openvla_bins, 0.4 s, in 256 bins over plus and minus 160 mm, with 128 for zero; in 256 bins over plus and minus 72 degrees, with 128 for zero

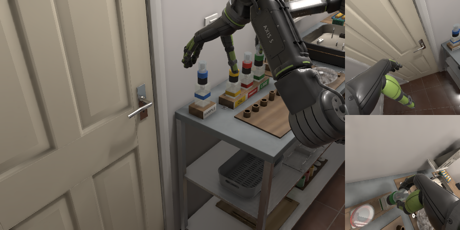R 396 -298 1613, 2 83 55, 4 -56 83, 26, tips 16 27 124, 24 68 125, 6 68 124, -10 43 56, -22 41 51. L 102 -127 902, 5 84 54, 86 24 -45, 96, tips 15 12 123, 21 -106 124, 4 -106 125, -13 -107 122, -28 -104 102. Base. Camera 831, -4 -84 -54

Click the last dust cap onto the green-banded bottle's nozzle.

128 131 130 128 128 128 30 128 128 128 128 128 128 128 128 128 128 128 128 128 128 128 128 128 128 128 128 128 255 128 128 128 128 128 128 128 128 128 128 128 128 128 128 128 128 128 128
